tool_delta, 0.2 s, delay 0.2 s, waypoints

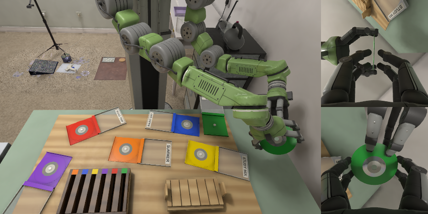R 423 490 301, 71 70 5, 70 -70 -15, 102, tips 19 -60 147, 18 58 147, -18 57 147, -18 -59 147. L 439 478 349, -26 30 -92, 71 71 3, 13, tips 18 15 147, 18 -15 147, -18 -16 147, -18 14 146. Base. Camera 662, 3 75 67, 100 -4 0

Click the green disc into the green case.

R509480484500500500485t500504500i500496501m500493501r500506500 L501500472500500500501t500499500i500500500m500500499r500500500 B500500500
